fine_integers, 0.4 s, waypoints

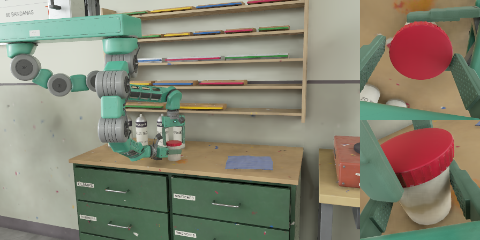R 355 -342 46, 81 -57 -16, -58 -82 0, 67. L 348 -338 91, 0 0 -100, -58 81 0, 91. Base. Camera -1300 -869 504, 94 28 -17, 28 -96 -3
35538,-34176,4606,20320,-6433,17341,6682,34825,-33762,9053,-9647,29888,3,9072,0,0,0

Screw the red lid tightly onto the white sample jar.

35828,-34730,5166,20307,-6478,17283,6139,35168,-33600,13215,-9220,30024,2,9071,0,-1,1
